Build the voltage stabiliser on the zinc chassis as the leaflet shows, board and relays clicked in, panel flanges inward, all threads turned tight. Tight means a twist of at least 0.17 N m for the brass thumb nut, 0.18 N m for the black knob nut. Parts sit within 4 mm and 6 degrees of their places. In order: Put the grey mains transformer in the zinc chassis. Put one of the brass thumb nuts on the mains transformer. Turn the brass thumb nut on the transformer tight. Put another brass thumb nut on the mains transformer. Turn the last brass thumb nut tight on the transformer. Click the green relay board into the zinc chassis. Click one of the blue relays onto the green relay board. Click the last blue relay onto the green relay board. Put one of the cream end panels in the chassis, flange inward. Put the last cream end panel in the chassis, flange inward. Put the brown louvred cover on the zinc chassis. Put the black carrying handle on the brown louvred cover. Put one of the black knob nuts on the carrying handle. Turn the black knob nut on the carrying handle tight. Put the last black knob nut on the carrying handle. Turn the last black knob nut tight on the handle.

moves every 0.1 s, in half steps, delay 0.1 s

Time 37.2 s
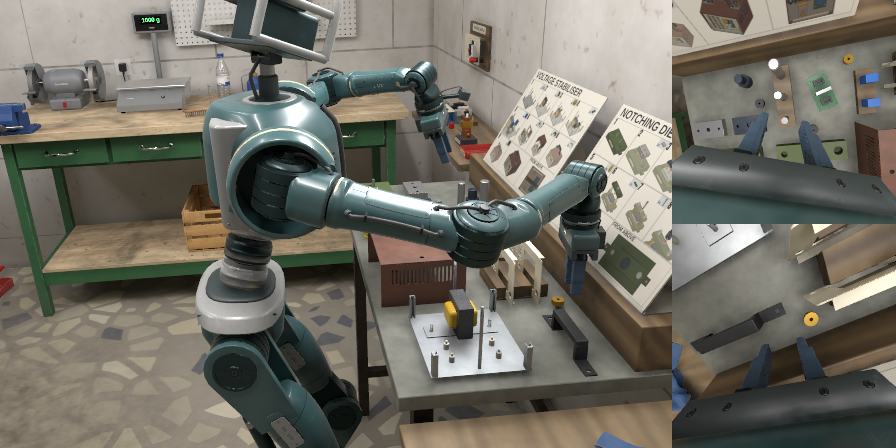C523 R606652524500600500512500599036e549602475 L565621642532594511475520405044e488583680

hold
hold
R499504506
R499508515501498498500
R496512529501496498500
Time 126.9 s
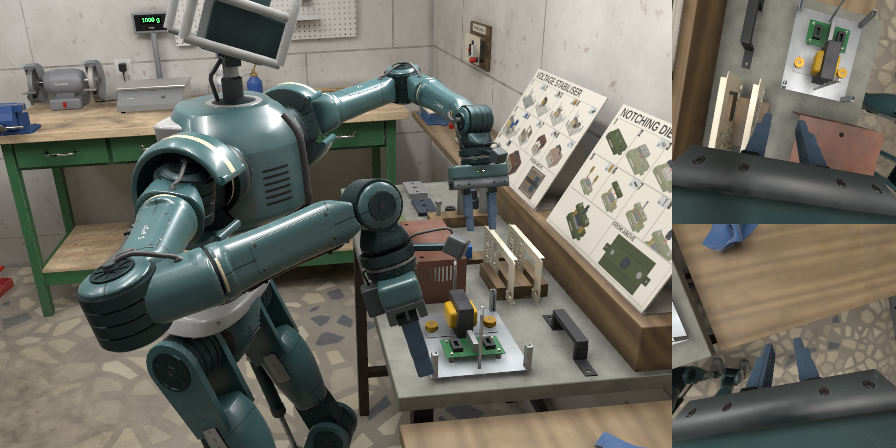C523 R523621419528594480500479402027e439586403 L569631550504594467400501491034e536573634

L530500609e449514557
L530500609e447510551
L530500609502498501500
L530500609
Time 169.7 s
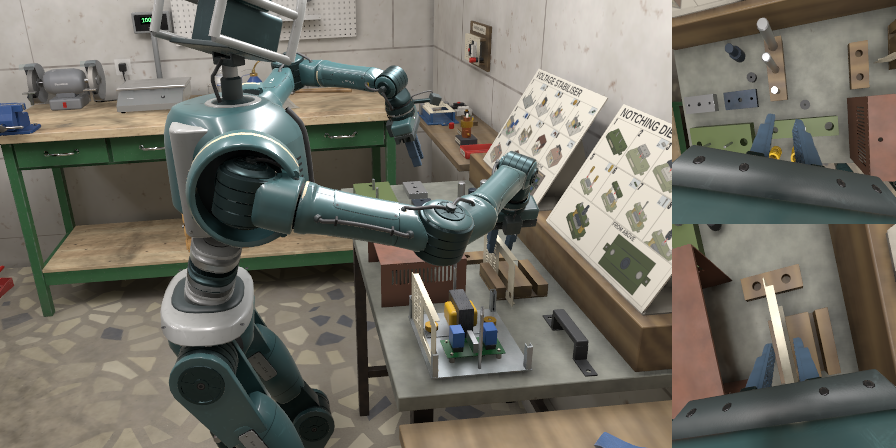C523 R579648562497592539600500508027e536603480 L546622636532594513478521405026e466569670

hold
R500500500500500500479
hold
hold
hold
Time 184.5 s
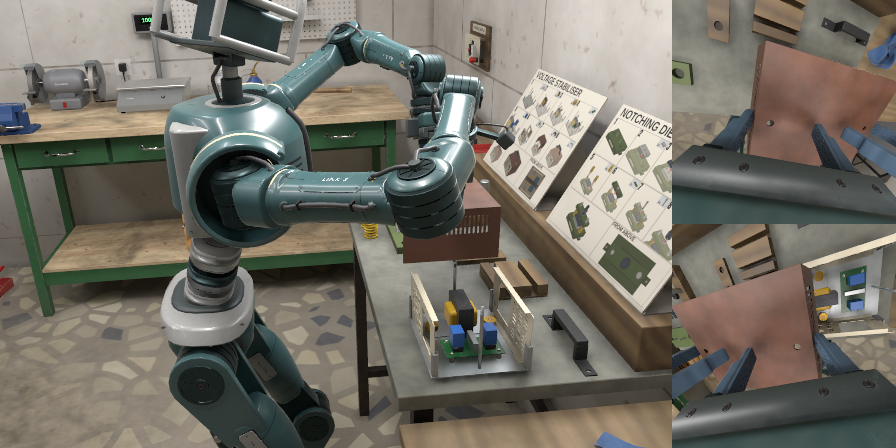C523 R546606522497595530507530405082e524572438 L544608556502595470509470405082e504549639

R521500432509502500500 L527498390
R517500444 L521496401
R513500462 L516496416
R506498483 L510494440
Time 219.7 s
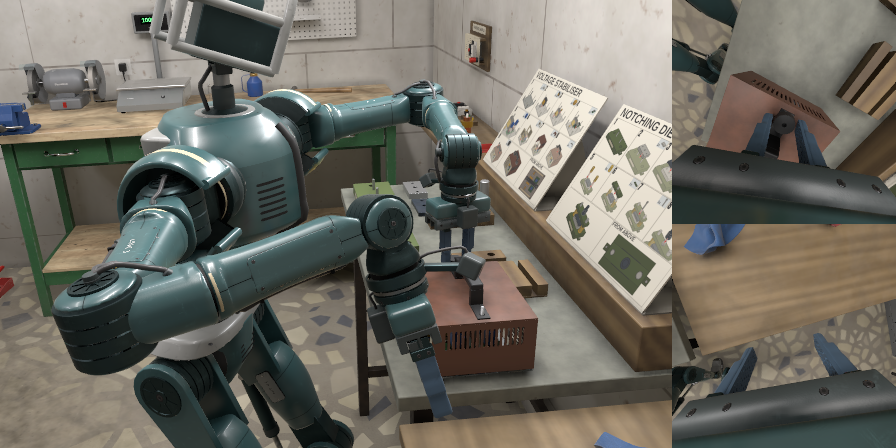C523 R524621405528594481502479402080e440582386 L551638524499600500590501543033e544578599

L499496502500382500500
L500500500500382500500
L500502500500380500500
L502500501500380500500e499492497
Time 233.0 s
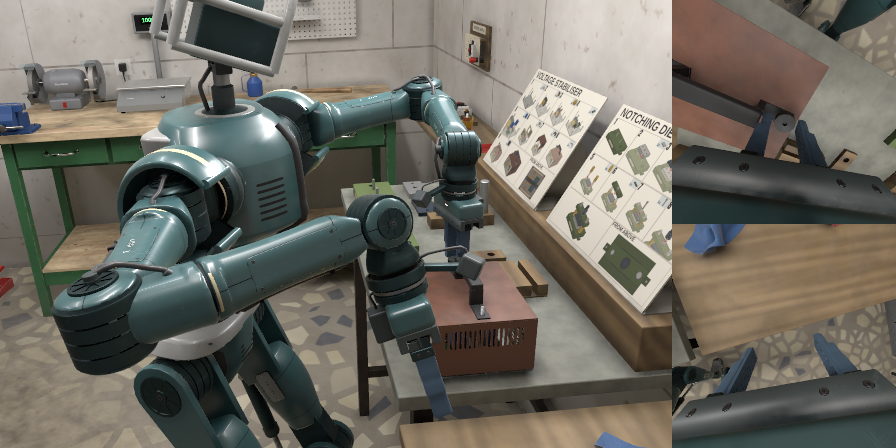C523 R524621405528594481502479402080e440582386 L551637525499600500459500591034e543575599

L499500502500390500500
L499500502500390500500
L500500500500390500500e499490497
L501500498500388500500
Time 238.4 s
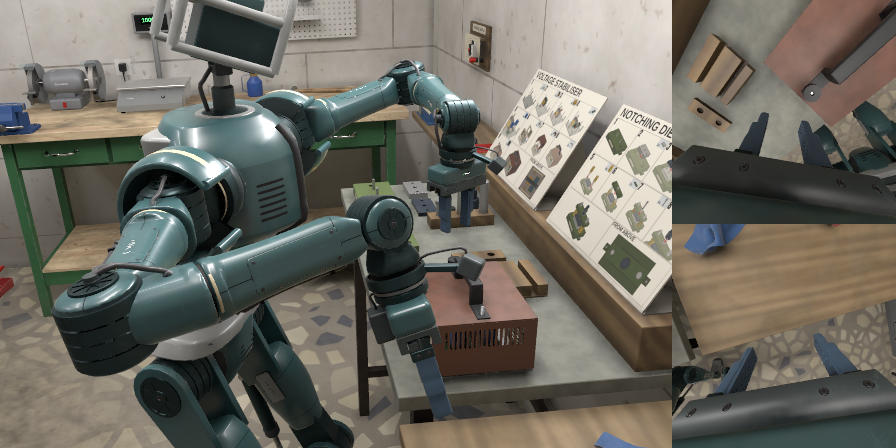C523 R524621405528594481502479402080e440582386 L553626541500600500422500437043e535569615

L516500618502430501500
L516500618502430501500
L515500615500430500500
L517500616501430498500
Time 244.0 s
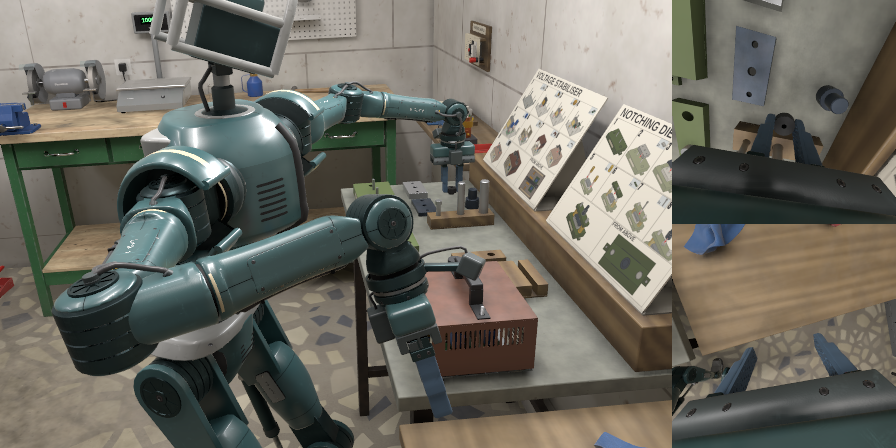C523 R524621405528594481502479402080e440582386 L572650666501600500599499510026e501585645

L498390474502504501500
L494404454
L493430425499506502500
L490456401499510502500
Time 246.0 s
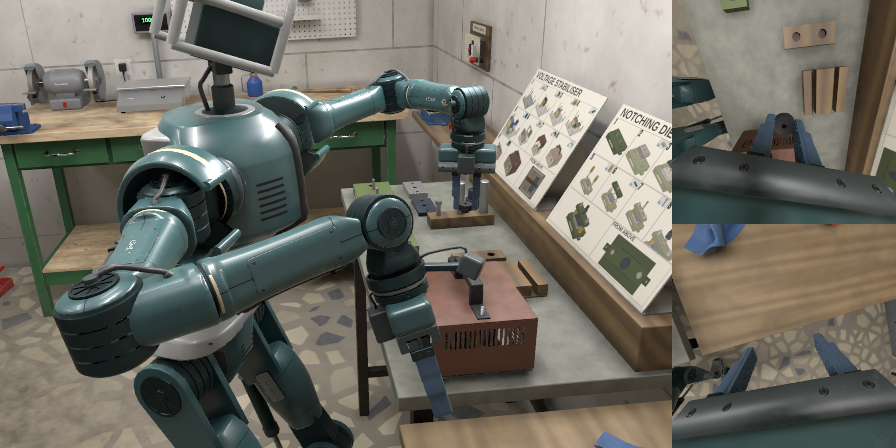C523 R524621405528594481502479402080e440582386 L561624555500600500597500475026e528576625

L489500380500510500500
L489498380499512502500
L489500380497512501500
L487500379498510499500
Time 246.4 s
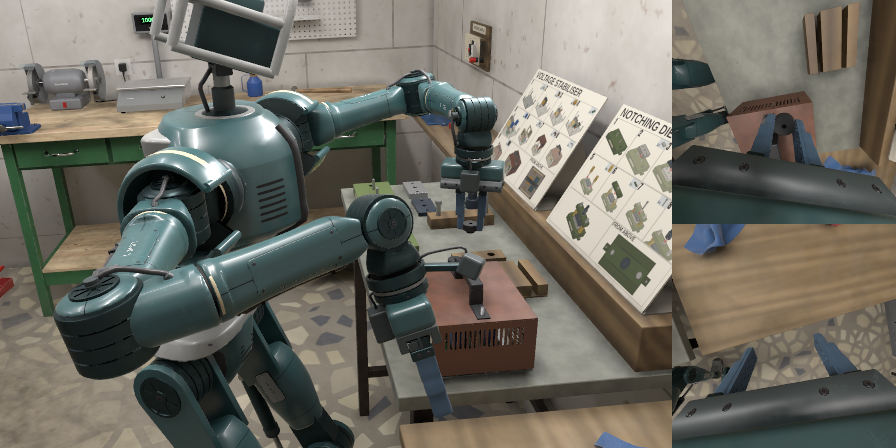C523 R524621405528594481502479402080e440583386 L558624528499600500594501467026e541573605

L489500380498510499500
L489500380498512499500
L489500380500512500500
L489500380500510500500
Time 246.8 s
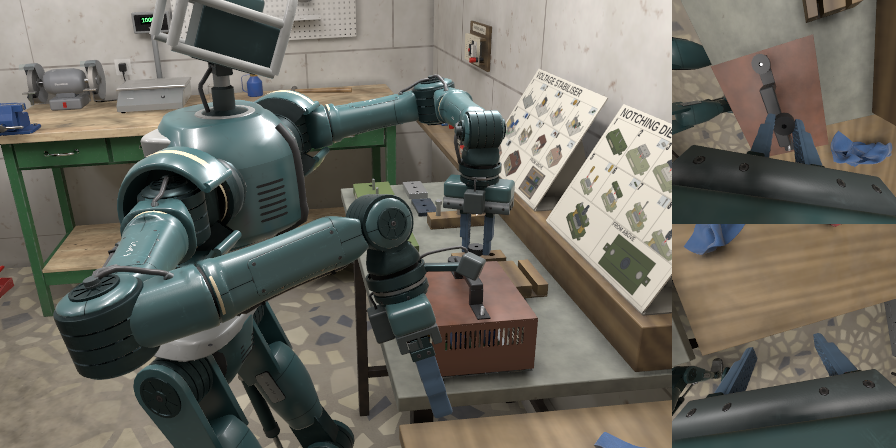C523 R524621405528594481502479402080e440583386 L556624502499600500591501460026e547572580

L489508393498508499500
L493516413498508499500
L496524446498506499500
L500528473
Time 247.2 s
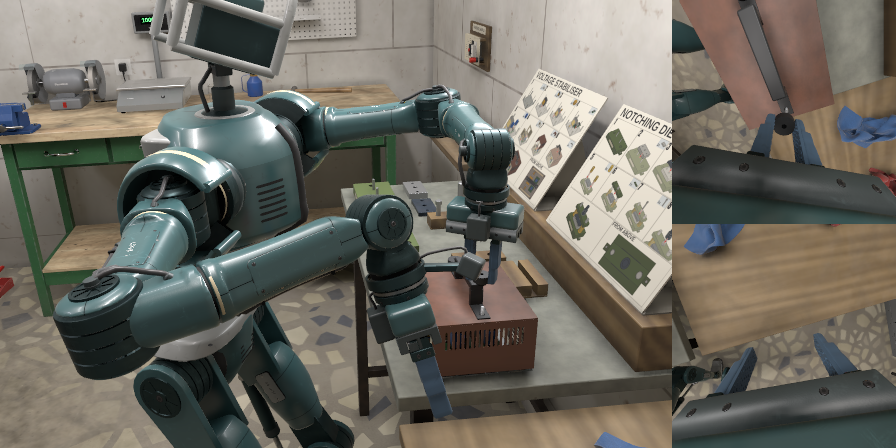C523 R524621405528594481502479402080e440583386 L553626481499600500589501454026e546573557

L500522491
L500514500
L499508502
hold
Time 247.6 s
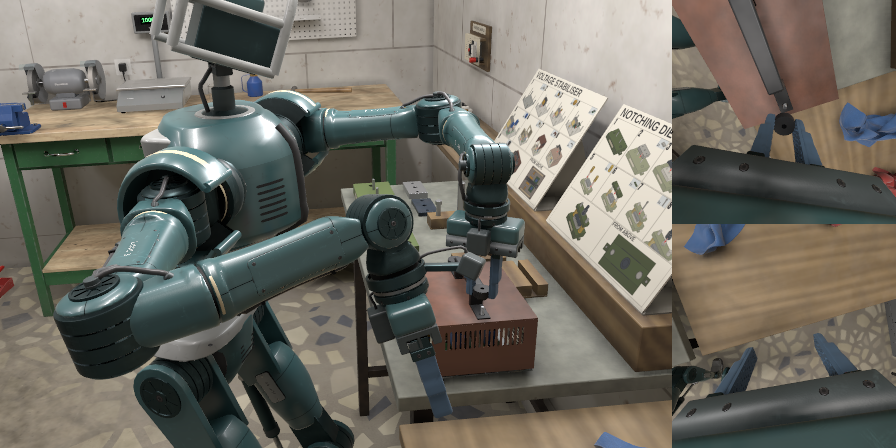C523 R524621405528594481502479402080e440583386 L553630479499600499589500453026e546576554

hold
L502498501
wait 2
L500500500
L500502500
L502502501
L503506504
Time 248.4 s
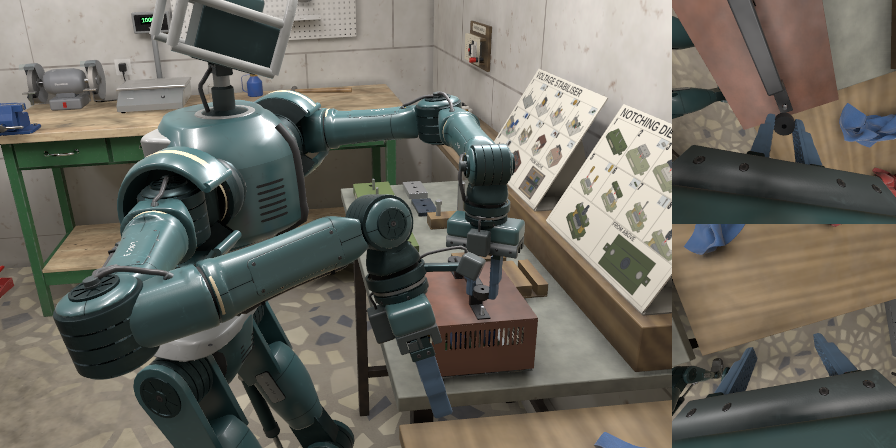C523 R524621405528594481502479402080e440583386 L553631479499600499589500454026e546576554

L502508505
L502508505
L504508506
L504508506
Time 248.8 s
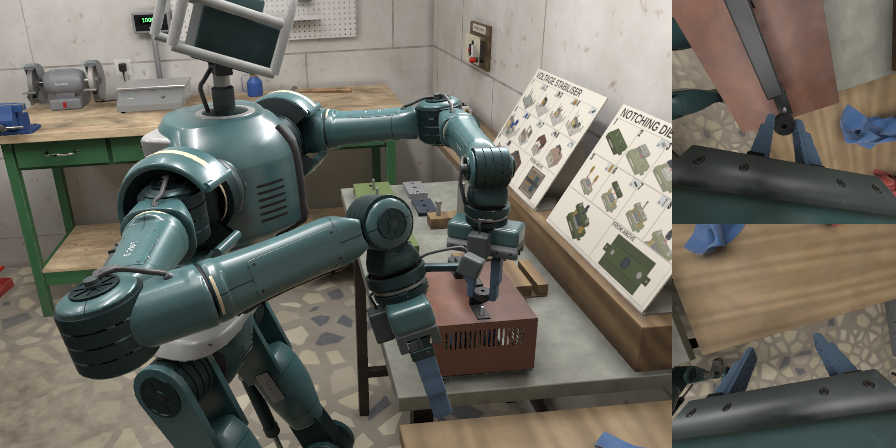C523 R524621405528594481502479402080e440583386 L554632480499600499589500454026e546576555

L502510505
L501510503
L501510503
L501510503
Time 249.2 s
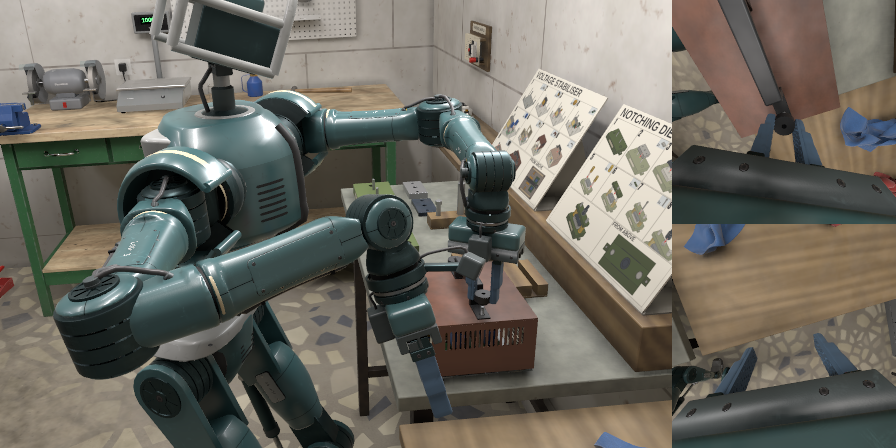C523 R524621405528594481502479402080e440583386 L554634481499600499589500454026e547578556

L500510500
L500512500
L500512500501500498500
L500512500
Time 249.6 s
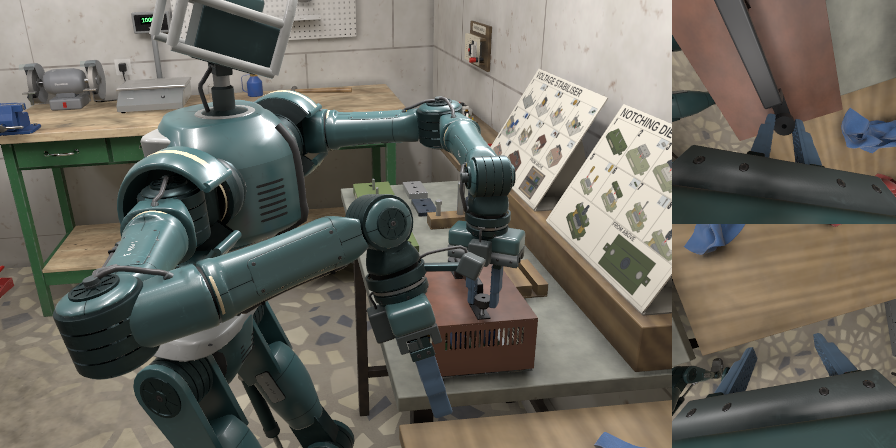C523 R524621405529594481502479402080e440583386 L555636481499600499589500454025e547579556

L500510500
L500508500
L502504501
L500500500
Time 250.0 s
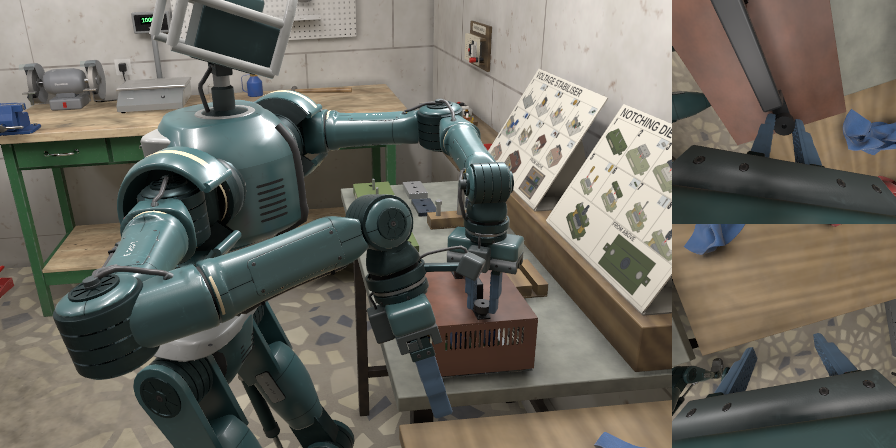C523 R524621405528594481502479402080e440583386 L554638481500600500589500454025e547580556

hold
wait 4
L502500501500546500500
L501500503500592500500
L501500503500610500500
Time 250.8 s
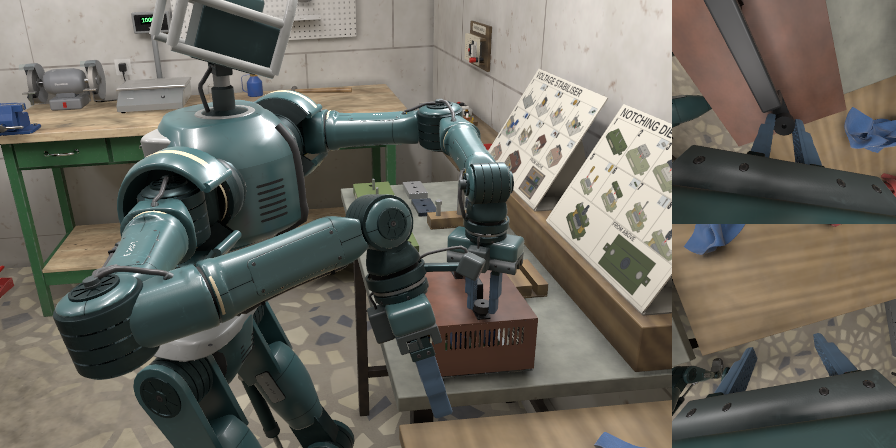C523 R524621405528594481502479402080e440583386 L554638481500600500587500450025e547580556

L502500501500610500500
L502500501500610500500
L504500502500610500500
L504500502503610499500
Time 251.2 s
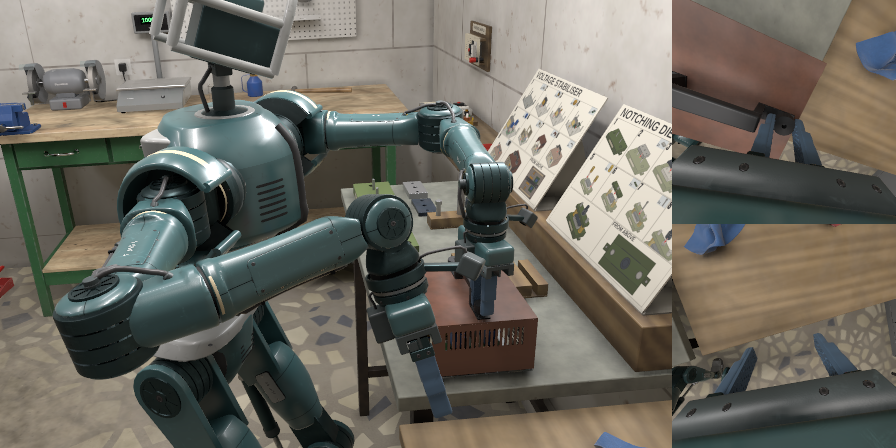C523 R524621405529594481502479402080e440583386 L554639481500600499514499401025e547581556

L504500502503610499500
L504500500501610498500
L504500500501610498500
L504500500501610498500
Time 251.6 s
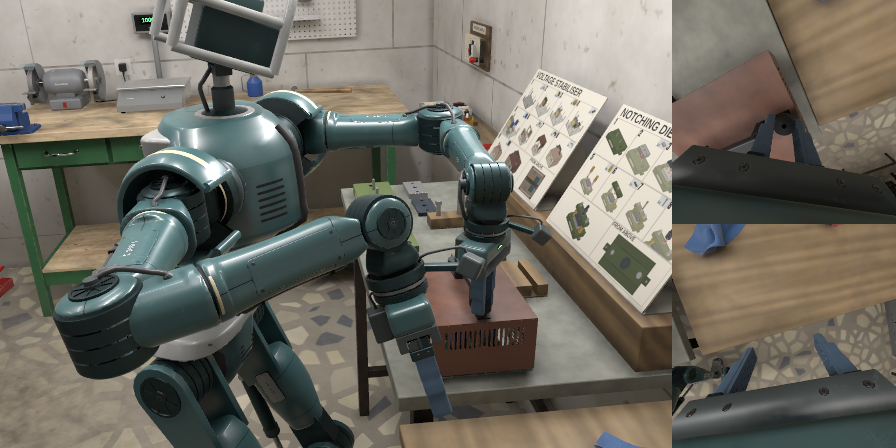C523 R524621405529594481502479402080e440583386 L554639481500600499436499423025e547581557

L503500499501612498500
L503500499501612498500
L503500499501612498500
L503500499501610498500
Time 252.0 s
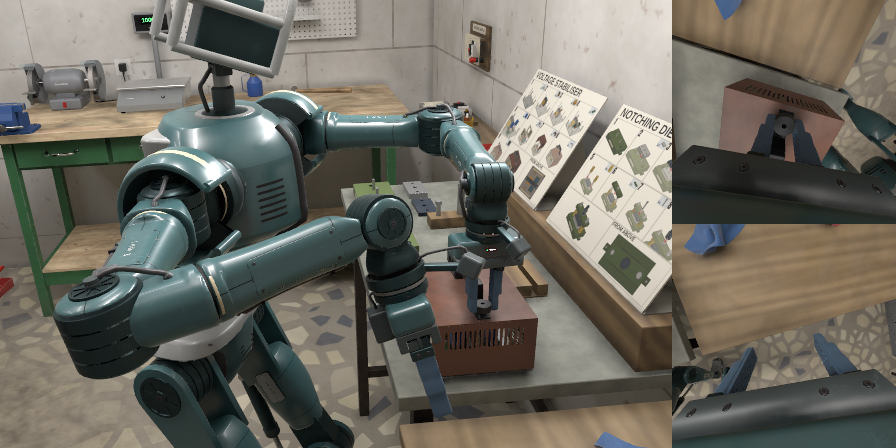C523 R524621405529594481502479402080e440583386 L554639481499600499400499495025e547582557

L503500499501610498500
L503500499501610498500
L501500498501612498500
L501500498501612498500
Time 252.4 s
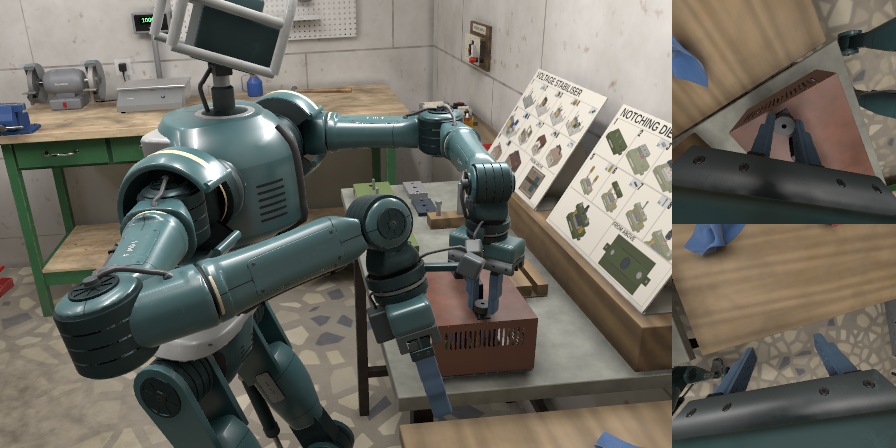C523 R524621405529594481502479402080e440583386 L555639481499600499421500562025e547583556

L501500498499610497500
L501500498499610497500
L501500498501610498500
L500500500500612500500
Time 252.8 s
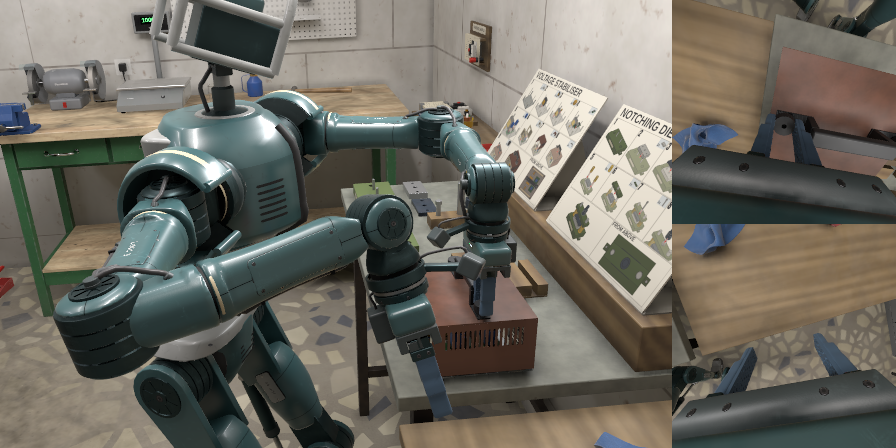C523 R524621405528594481502479402080e440583386 L555639481500600500503500600025e547583556

L500500500500612500500
L500500500500612500500
L500500500500606500500
L500500500501578498500
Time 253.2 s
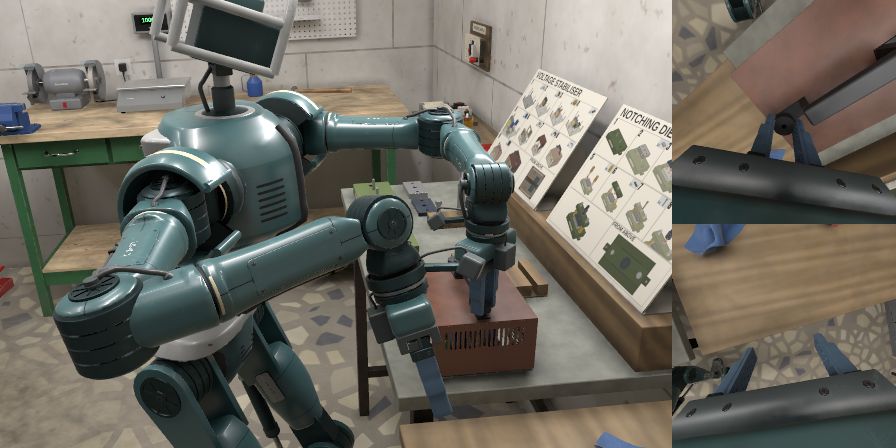C523 R524621405528594481502479402080e440583386 L555639481500600499576501565025e547583556

L500500500501550498510
L500500500500526500508
hold
hold
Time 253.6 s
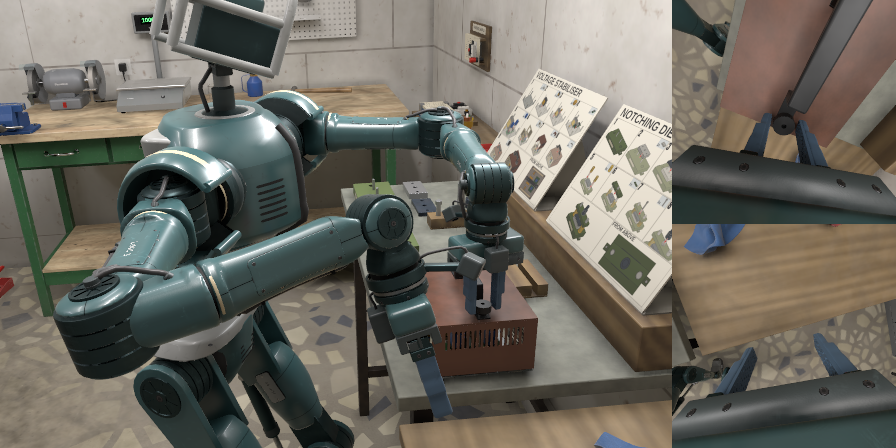C523 R524621405528594481502479402080e440583386 L555639481500600499596500529035e547583556

L500500500501490498500
L500494500500450500500
L500488500500406500500
L502490501500384500500
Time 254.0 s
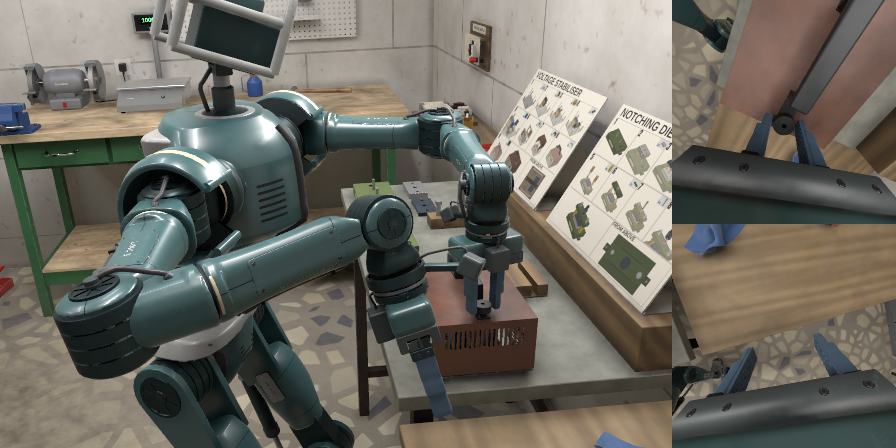C523 R524621405528594481502479402080e440583386 L555638481500600499591500542033e547583556

L502496501500382500500
L500498500498382499500
L500500500498380499500
L499500502499380502500e500490500
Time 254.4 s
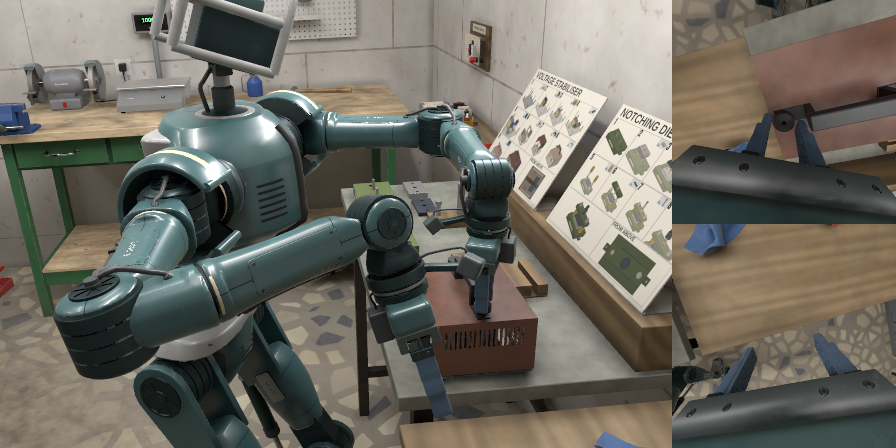C523 R524621405528594481502479402080e440583386 L555637481500600500537500593033e547582556

L500500500499380502500
L500500500498382499500
L500500500498380499500
L500500500500380500500
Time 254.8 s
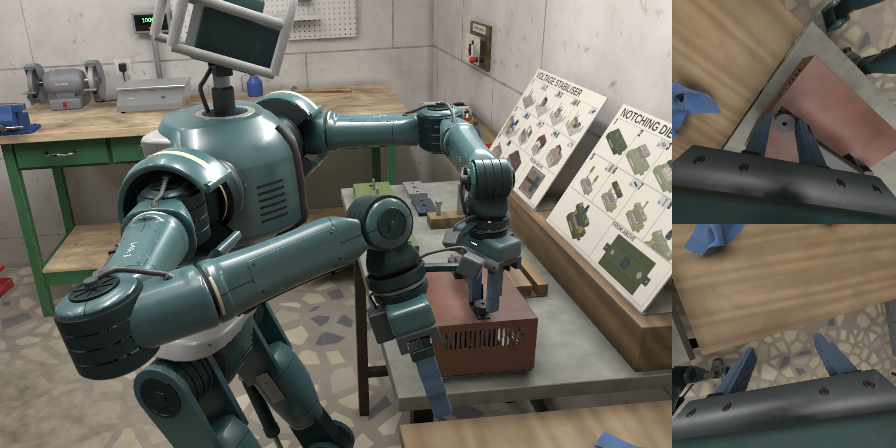C523 R524621405528594481502479402080e440583386 L555637481500600499442501581033e547581556

L500500500500380500500
L500500500500382500500
L500500500497380501500
L500500500498382499500
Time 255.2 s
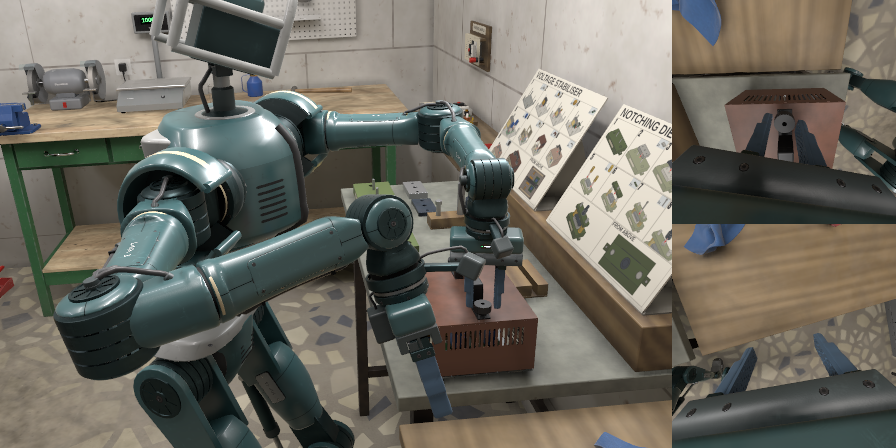C523 R524621405528594481502479402080e440583386 L555637481500600500400500506033e547580556

L500500500500380500500
L500500500500380500500
L500500500500380500500
L500500500498382499500
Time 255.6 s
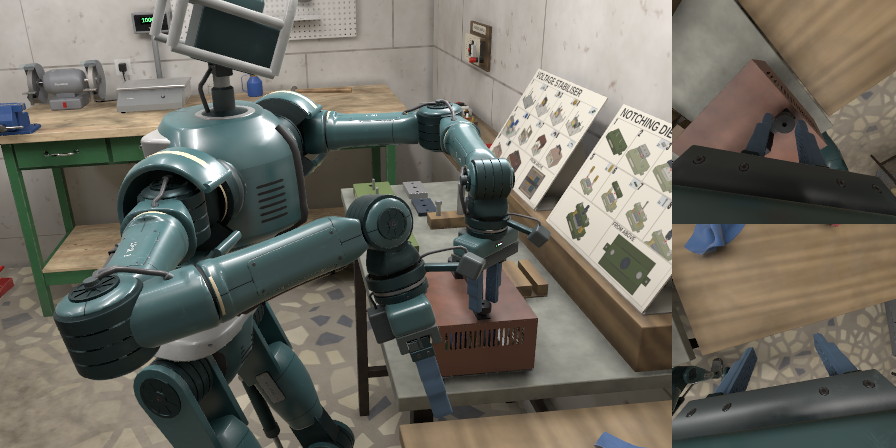C523 R524621405528594481502479402080e440583386 L555637481500600500433500426033e547580556

L500500500498382499500
L499502502499380502500
L500504500499380502500
L500506500500382500500
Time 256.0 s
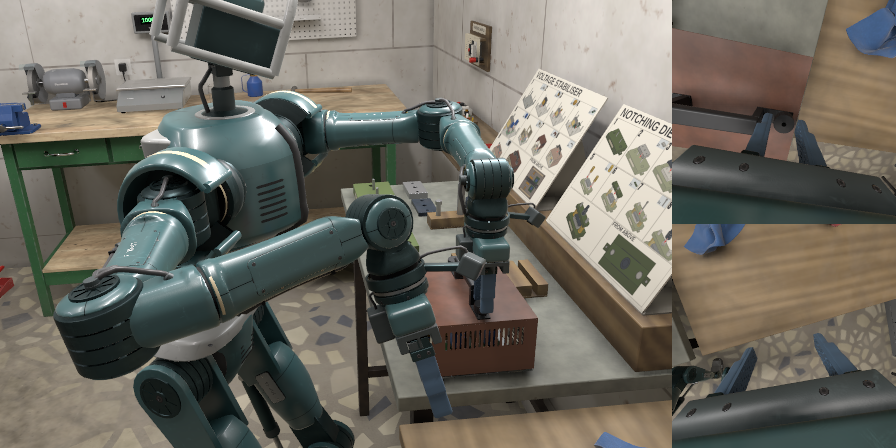C523 R524621405528594481502479402080e440583386 L555637481500600499515499401033e547579556

L500506500500386500500
L500502500500414500500
L500500500500448500487
L500500500500476500500
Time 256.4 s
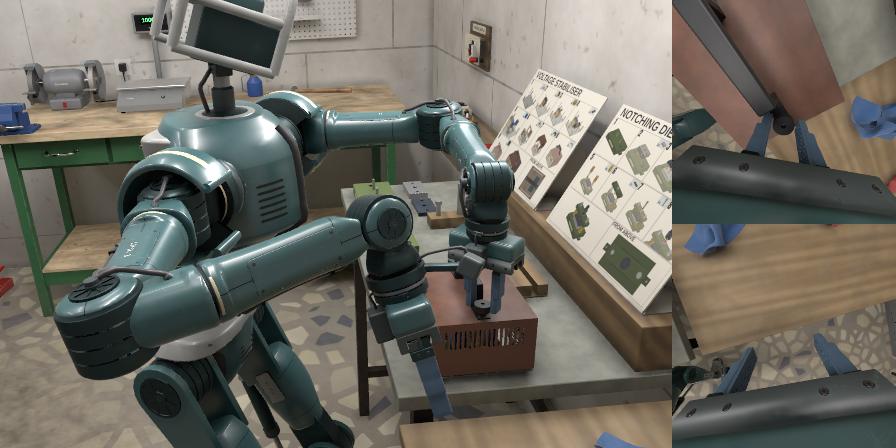C523 R524621405528594481502479402080e440583386 L555638481500600500581500441033e547579556

hold
hold
hold
L501500498500500500494
hold
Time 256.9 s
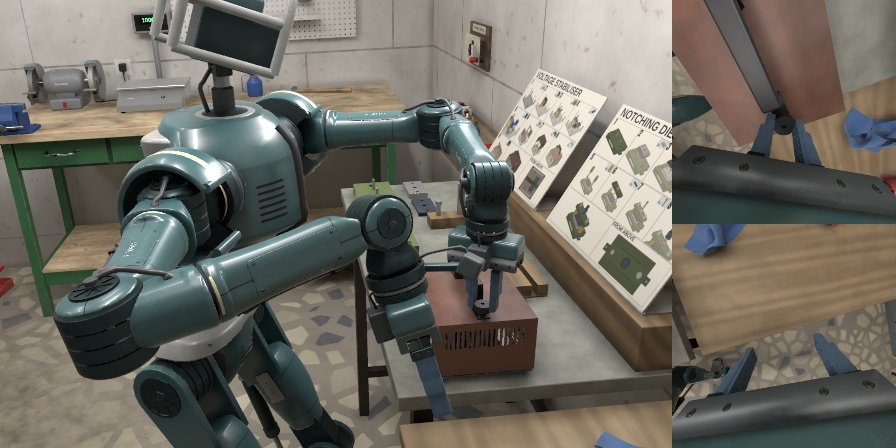C523 R524621405529594481502479402080e440583386 L555638481500600500587500451025e547579556

hold
L501500498500550500500
L501500498500600500500
L500500500500618500500
L500500500500620500500
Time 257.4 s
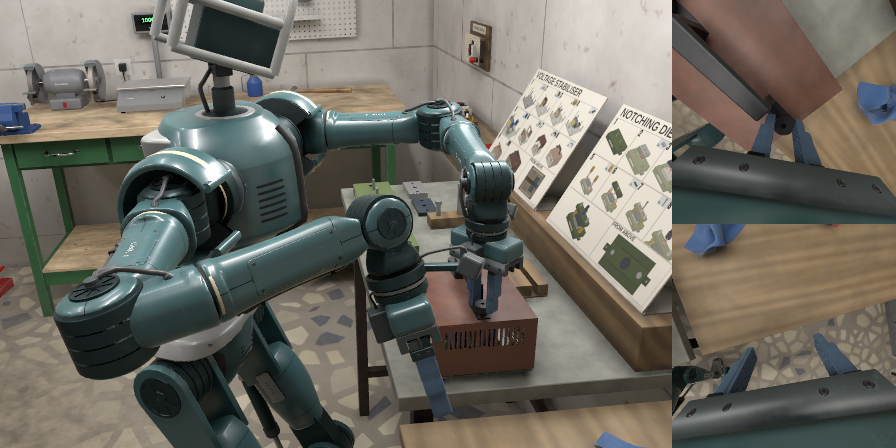C523 R524621405528594481502479402080e440583386 L555638481500600500555500417025e547579556

L500500500500620500500
L500500500500620500500
L500500500500620500500
L500500500501620498500
